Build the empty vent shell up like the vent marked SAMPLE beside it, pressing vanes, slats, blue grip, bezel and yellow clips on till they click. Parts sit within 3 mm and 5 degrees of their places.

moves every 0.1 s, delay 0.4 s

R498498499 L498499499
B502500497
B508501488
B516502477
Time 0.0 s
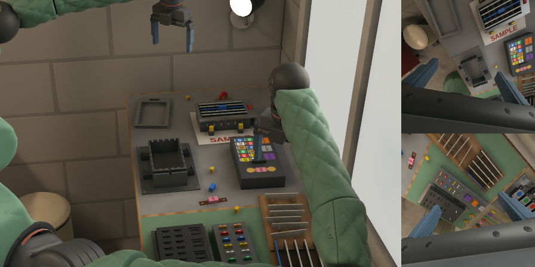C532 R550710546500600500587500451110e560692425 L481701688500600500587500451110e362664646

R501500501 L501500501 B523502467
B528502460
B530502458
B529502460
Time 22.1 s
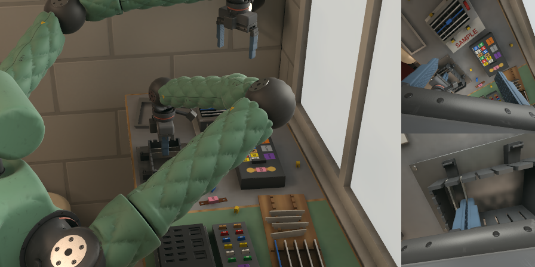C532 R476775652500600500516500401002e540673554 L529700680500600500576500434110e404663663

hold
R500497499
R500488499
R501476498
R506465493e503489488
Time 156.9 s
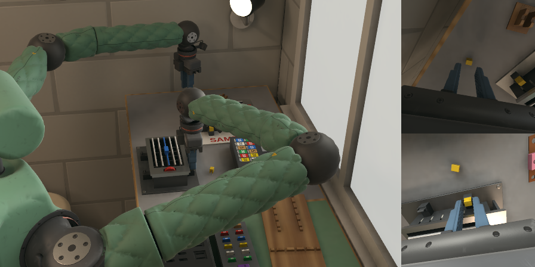C532 R497773634500600500516500401020e563693528 L491771751500600500557500418028e382704685

R549484506500505500500e505502489
R560494508500506500500e507509489
R560499508500505500500e506512493
R561499508500505500500e505512495
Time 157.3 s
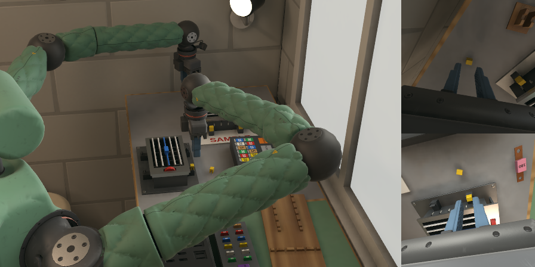C532 R501761634500600501514500401024e563689526 L490771751500600500557500418028e382704685

R560498508500506499500e504512498
R560498508501506499500e503512502
R560499509501506500500e502512504
R561499508500506500500
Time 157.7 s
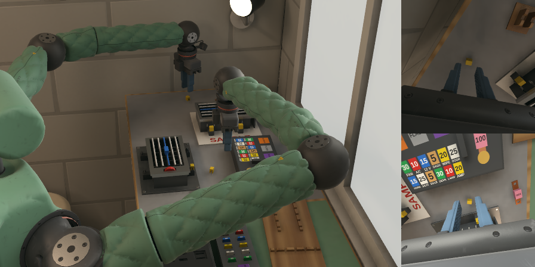C532 R526759638500600500507500400028e565689519 L491771751500600500557500418028e382704685

R561499509500506499500
R557500508500505499500
R552503507501504499500
R540510505501503499500
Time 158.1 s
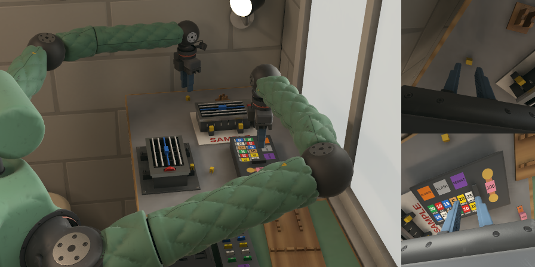C532 R552759642499600500498500400028e567692516 L491771751500600500557500418028e381703685

R524520503500502499500
R509525501e498516515
R502524500e498514512
R499513500
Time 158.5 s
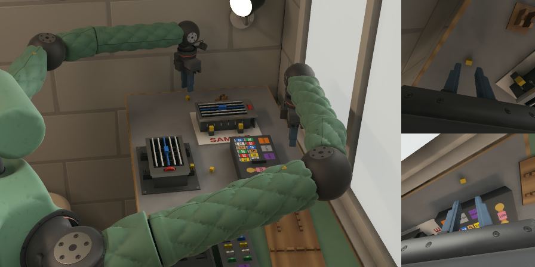C532 R573759646499600500492500400028e567696518 L491771751500600500557500418028e381703685

R498506499
hold
hold
hold
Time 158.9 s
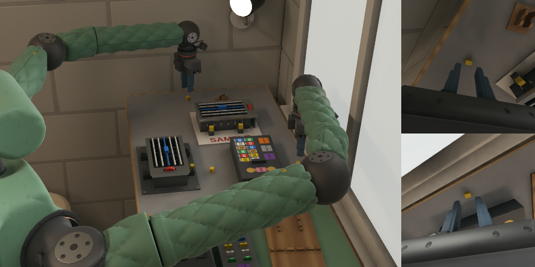C532 R580770647500600500490500401028e568700520 L491771751500600500557500418028e381703685

hold
R500505500500499500500
R499511500500497500500
R499515500500496500500
R499514500501496500500
R499512500
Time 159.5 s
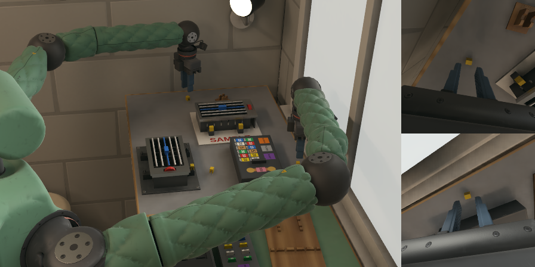C532 R579771647500600500490500401028e568701520 L491771751500600500557500418028e381704685

R499508499500499500500
R499504499
R500501499500500500472
hold
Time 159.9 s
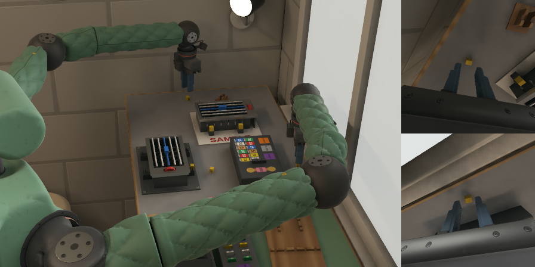C532 R579777647500600500495500400028e568704521 L491771751500600500557500418028e381704685

hold
hold
R499497499
R499487499
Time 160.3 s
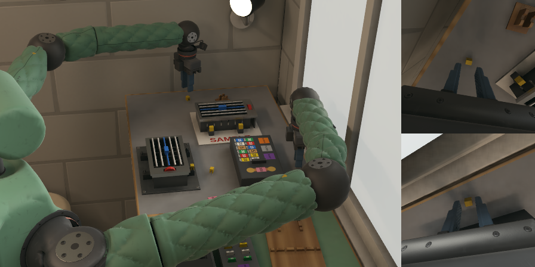C532 R579780647500600500496500400019e568705521 L491771751500600500557500418028e381704685

R499475499
R499461499
R497454499e494484509
R485455501500499500500
R470462503500498500500
